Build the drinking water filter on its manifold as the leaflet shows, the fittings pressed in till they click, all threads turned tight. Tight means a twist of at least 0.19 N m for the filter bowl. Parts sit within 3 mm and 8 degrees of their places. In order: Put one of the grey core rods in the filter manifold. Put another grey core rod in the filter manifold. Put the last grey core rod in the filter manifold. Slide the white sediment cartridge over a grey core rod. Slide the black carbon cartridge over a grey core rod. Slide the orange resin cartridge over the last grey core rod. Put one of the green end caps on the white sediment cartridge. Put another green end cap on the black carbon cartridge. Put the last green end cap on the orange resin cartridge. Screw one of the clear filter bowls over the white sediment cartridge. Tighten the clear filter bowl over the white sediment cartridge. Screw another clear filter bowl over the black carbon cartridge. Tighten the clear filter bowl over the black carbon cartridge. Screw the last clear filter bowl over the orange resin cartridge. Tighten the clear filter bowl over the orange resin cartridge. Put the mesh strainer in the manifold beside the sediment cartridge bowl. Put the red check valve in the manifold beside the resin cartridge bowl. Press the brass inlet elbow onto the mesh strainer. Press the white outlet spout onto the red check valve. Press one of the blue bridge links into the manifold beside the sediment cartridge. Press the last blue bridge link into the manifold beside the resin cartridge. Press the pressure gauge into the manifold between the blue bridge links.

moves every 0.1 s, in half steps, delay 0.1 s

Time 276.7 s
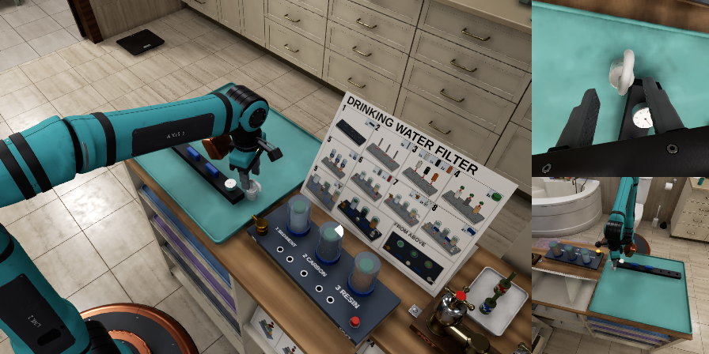C548 R482695421500600500457500410046

R499560498
R499544498
hold
hold
hold
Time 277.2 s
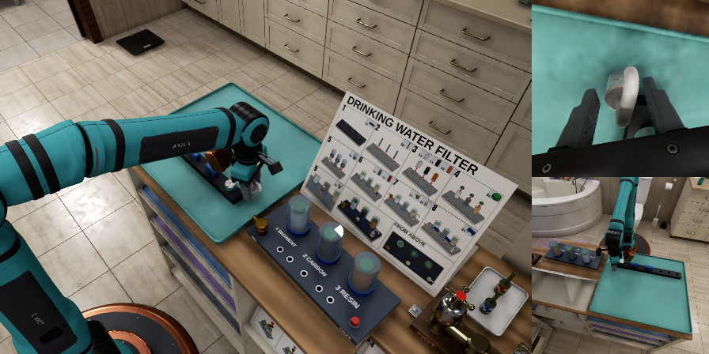C548 R482705421500600500457500410046

hold
R497498499500500500460
R497498499500500500460
R497498499500500500466
hold
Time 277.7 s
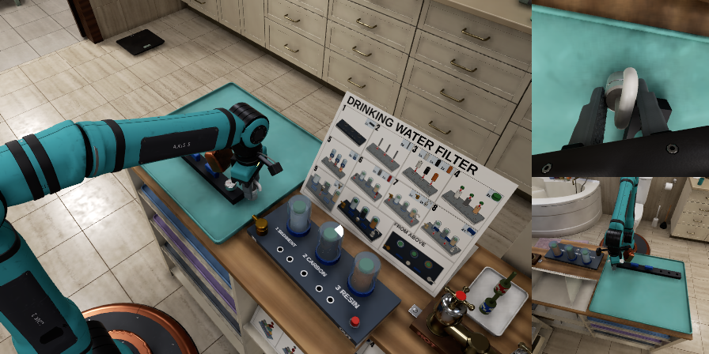C548 R482705421500600500457500410029

R499492498
R498466496
R501436493
R506406475
R512390455500502500500
R520398422
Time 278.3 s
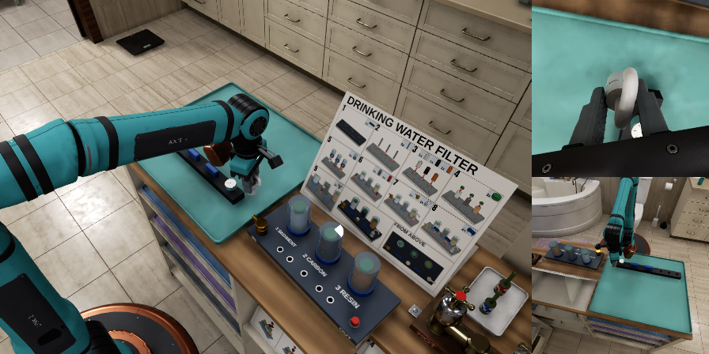C548 R483696419500600500457500410029

R526412392
R532438369
R537460353
R543478346497502499500
R547490341
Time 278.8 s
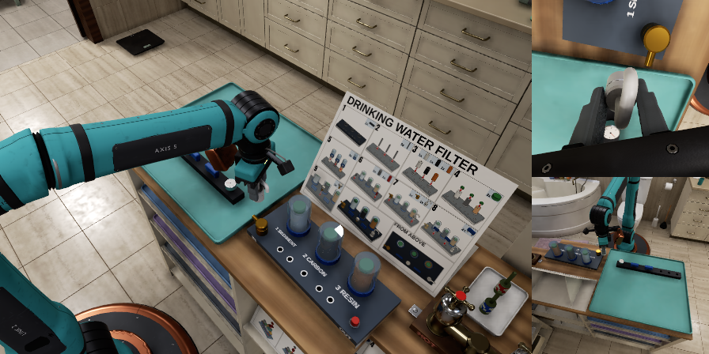C548 R488683399500600501456501410029

R555496344497504499500
R562500345
R573500350
R581500354
R590500360
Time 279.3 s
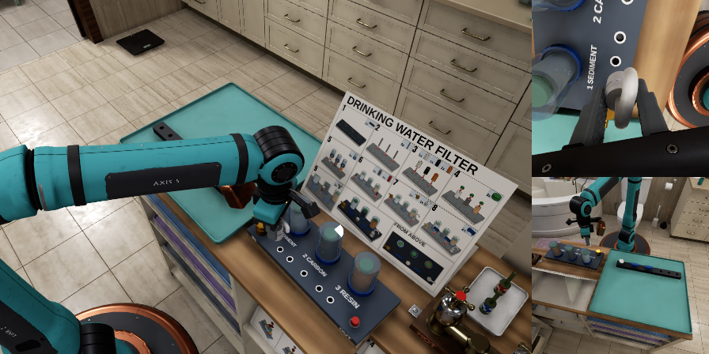C548 R500682371500600501455501411029

R598500365497502499500
R606502372
R612504376
R616506380499502498500
R616512384
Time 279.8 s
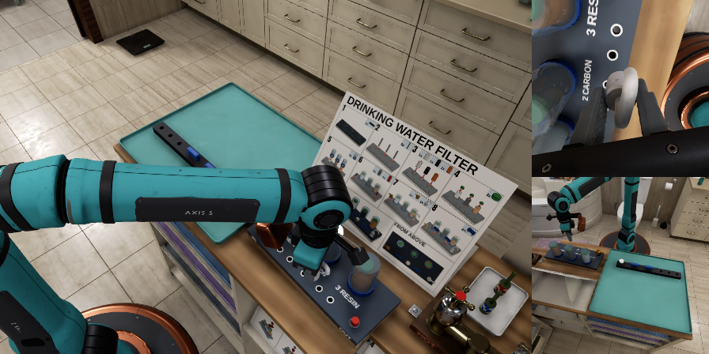C548 R518682347500600500454500411029

R602520398
R584530415
R558540443
R532546467
R515536485
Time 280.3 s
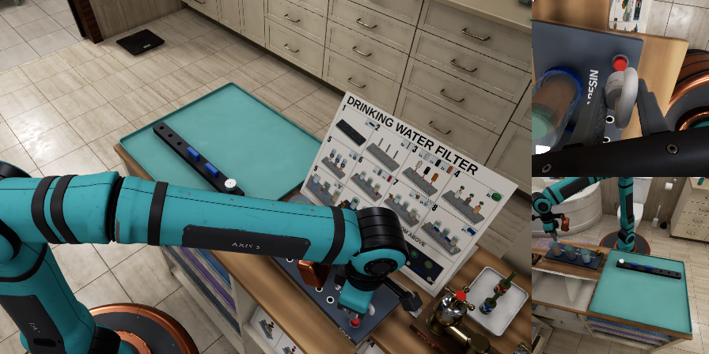C548 R535687330500600500454500411029

R503522494500502500500
hold
hold
R497498499500500500500
hold
hold
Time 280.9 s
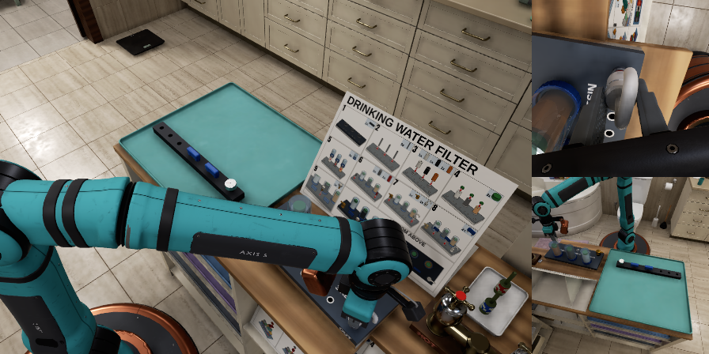C548 R537691329500600500453500412029

R498498501
R500502500
R500506500
R499510498
R497512499
R497514499
R497514499
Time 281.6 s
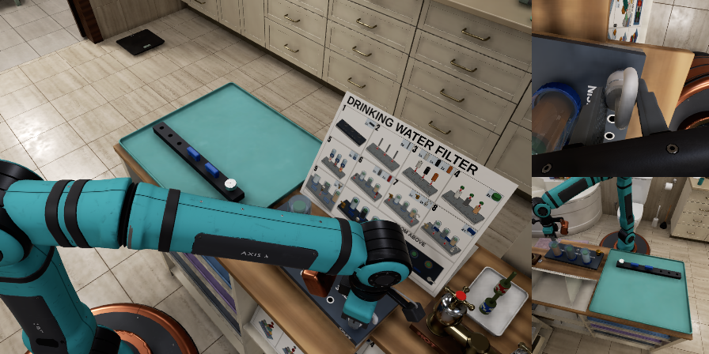C548 R537693329500600500453500412029

R497514499
R497512499
R497512499
R497512499
R497512499
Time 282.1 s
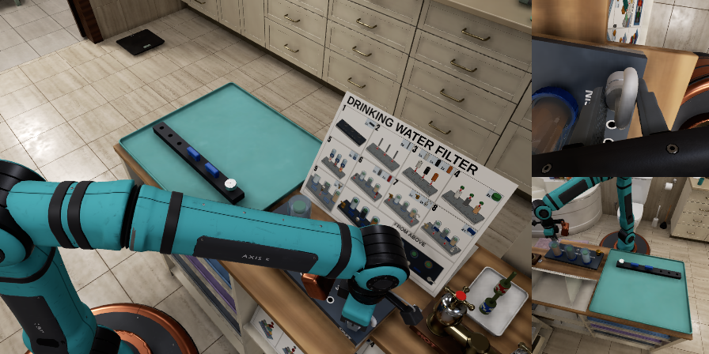C548 R537696329500600500453500412029

R497510499
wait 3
R498506501
R498512501
R498516501
R497520499
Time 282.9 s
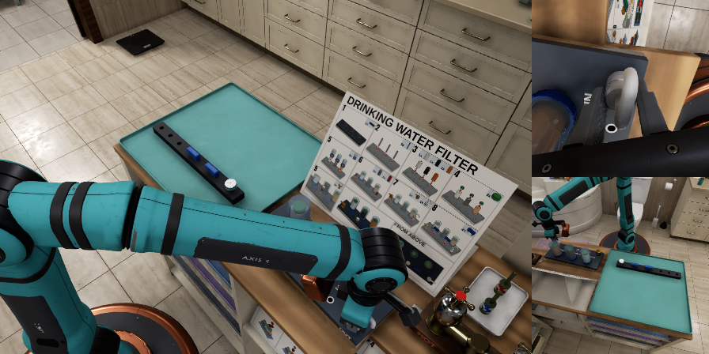C548 R537697329500600500453500412029

R497522499
R497520499
R497512499
R497506499
R497500499
R497494499
R497492499
hold
hold
hold
R497496499
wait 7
R497498499500500500514
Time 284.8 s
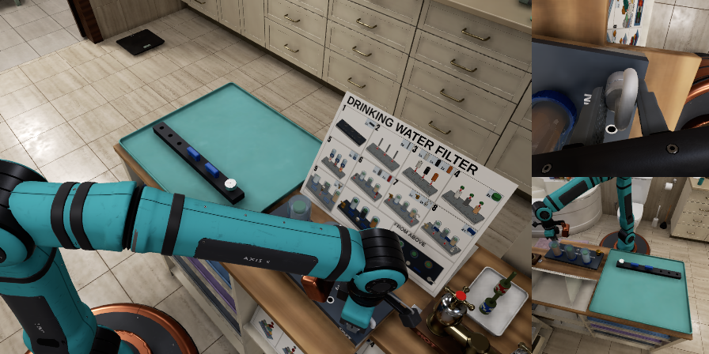C548 R537698329500600500453500412029

hold
hold
hold
R497490499
R497466499
R498438501
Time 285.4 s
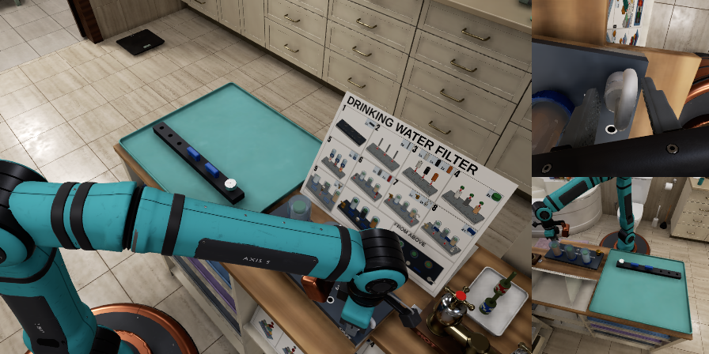C548 R537698329500600500453500412043

R498414501
R496402502
R491408505
R480420513500502500500
R455442535500504500500
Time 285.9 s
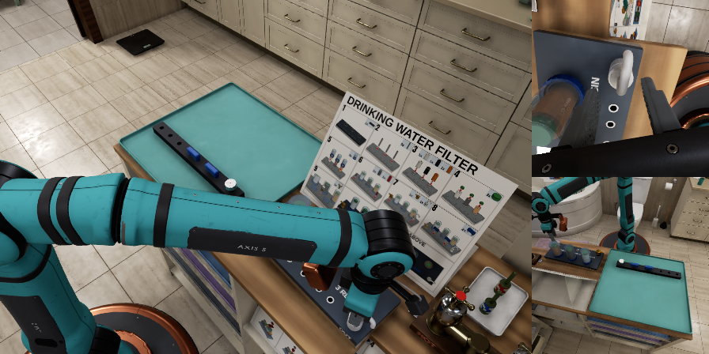C548 R537684329500600500453500412043

R429460558500506500500
R406480578500508500500
R391492592500510500500
R385502597500510500500
R383508601500510500500
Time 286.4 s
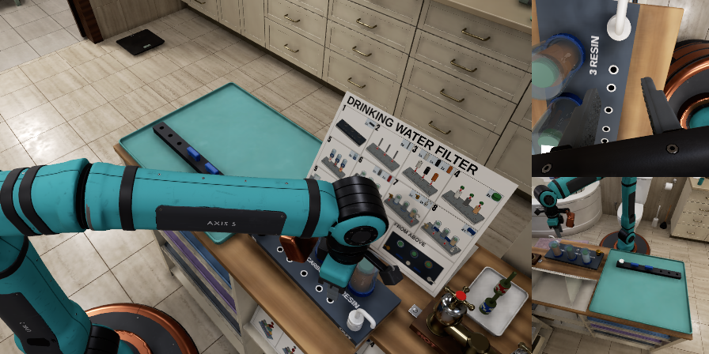C548 R525677339500600500450500414043

R383510603500510500500
R385512607500510500500
R389514609503512501500
R392514612503512501500
R394514615503510501500
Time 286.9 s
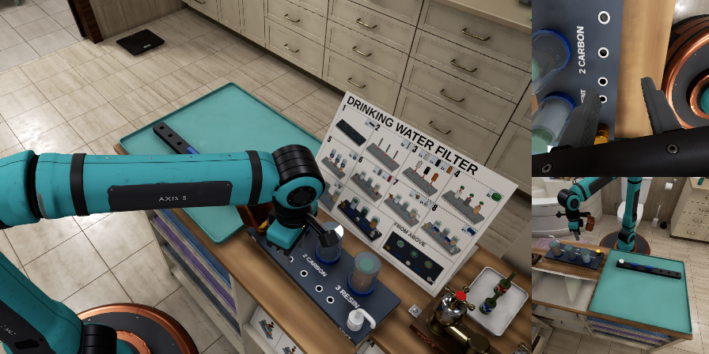C548 R504679359500600499444499417043

R398514619501510502500
R400514622501510502500
R405514623501510502500
R409514628503510500500
R413514629503510500500
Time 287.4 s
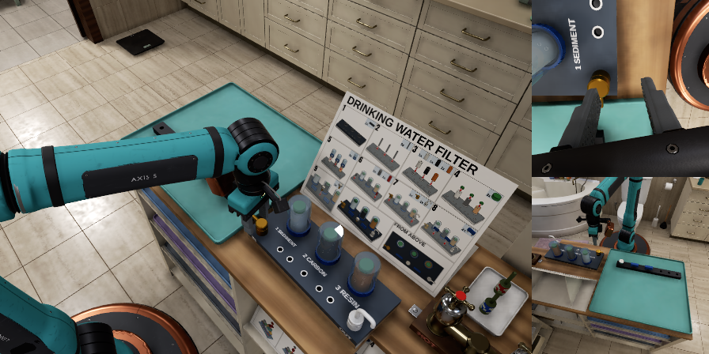C548 R485682380500600499438499421043

R418514633503510500500
R421514636503510500500
R425514637501510502500
R428516640501510502500
R432518639501510501500
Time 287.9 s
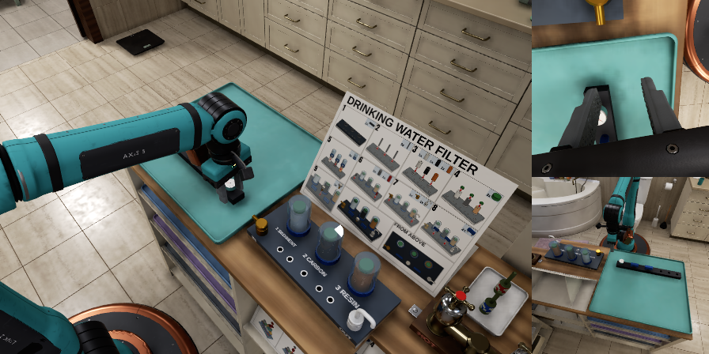C548 R470685405501600499433500426043

R432520639503510500500
R437526634503510500500
R442532624503510500500
R455536596
R468536567501506501500
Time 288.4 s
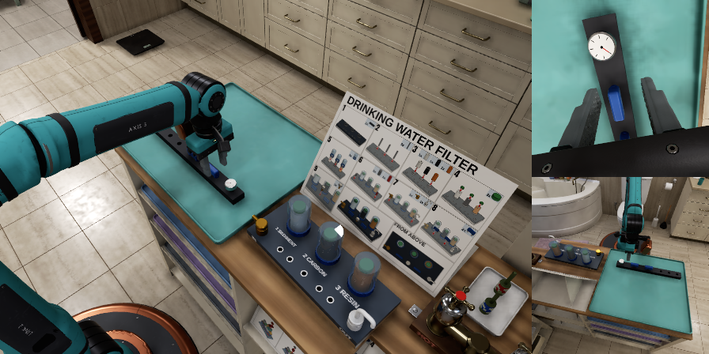C548 R458689430501600499428500430043

R481526537
hold
hold
hold
R500500500
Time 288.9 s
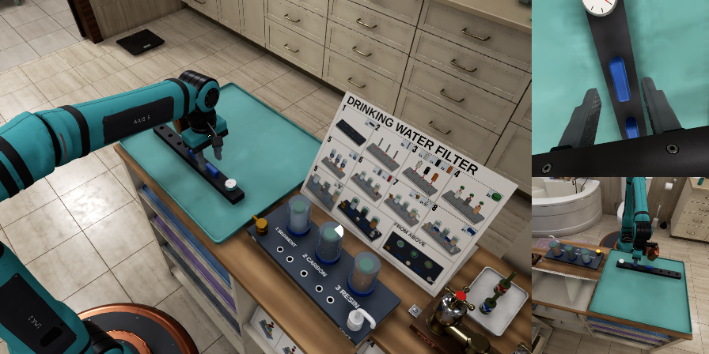C548 R454694438500600500426500432043

hold
hold
hold
R500498497
hold
R501498499
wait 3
R499500499500500500489
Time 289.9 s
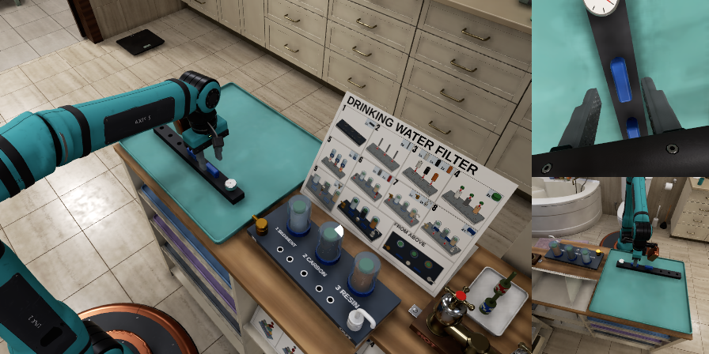C548 R455694439500600500426500432043

R497512497
R498524496500502500500
R498530496
R500528497500504500500
R499520499
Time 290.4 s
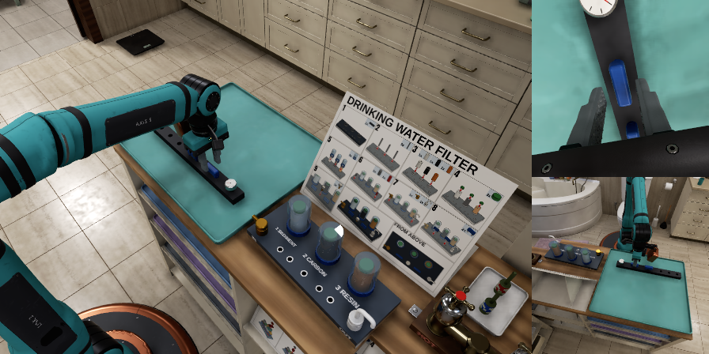C548 R455697438500600500426500433032

hold
hold
hold
hold
R499498499501500499468
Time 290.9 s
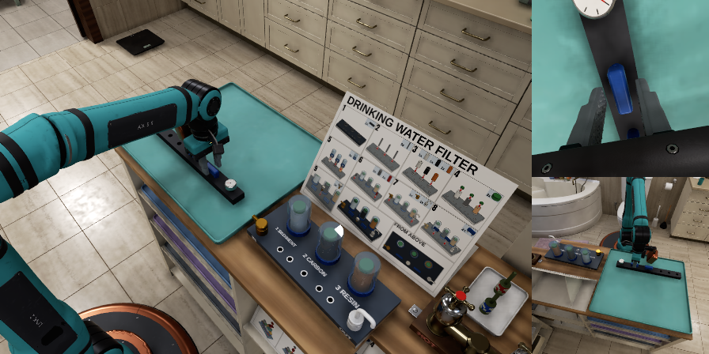C548 R455700438500600500425500434032

hold
hold
R500498497500500500500
R500494497
R500474497
R501450496
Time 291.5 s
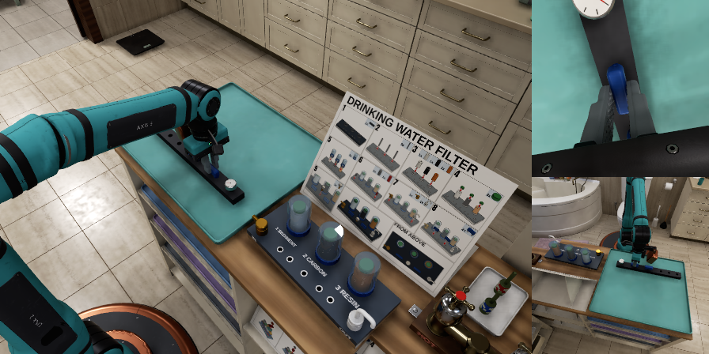C548 R455700438500600500425500434015

R510430482
R522422466
R543428437500502500500
R560436414
R576450393
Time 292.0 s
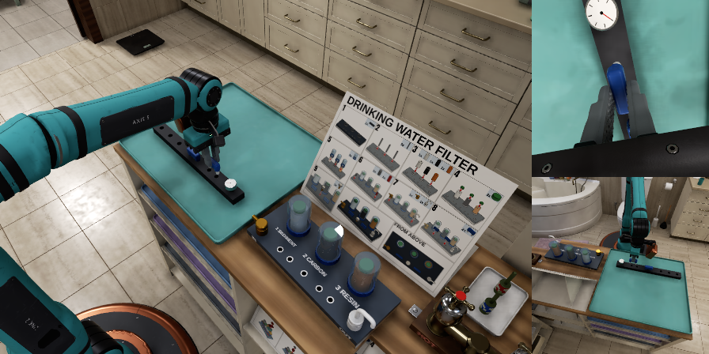C548 R457689435500600500425500434015

R582460383
R584470377498502499500
R585476375
R586480374498504499500
R587482375
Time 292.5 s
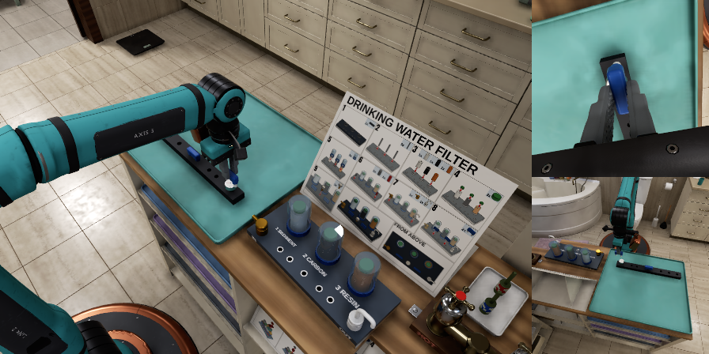C548 R472682414500600501424500435015

R587482374
R586482374
R586488374498502499500
R586494374
R582512381
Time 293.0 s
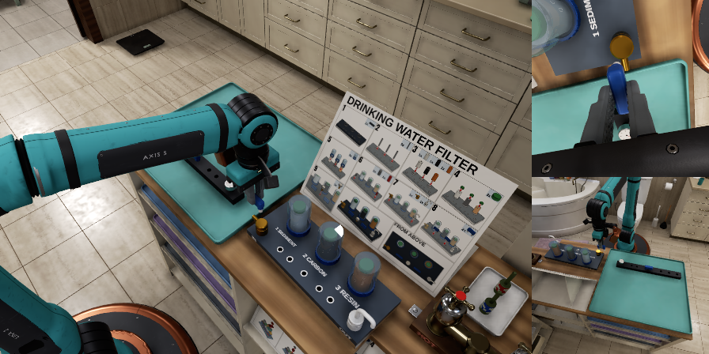C548 R488679392499600501423500436015

R575530391498502499500
R559552414
R542568436
R523570462
R511562480
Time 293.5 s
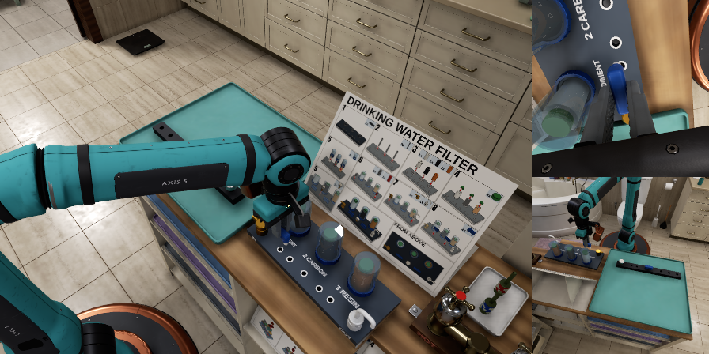C548 R501685373499600501423500437015

R504544493
hold
hold
hold
hold
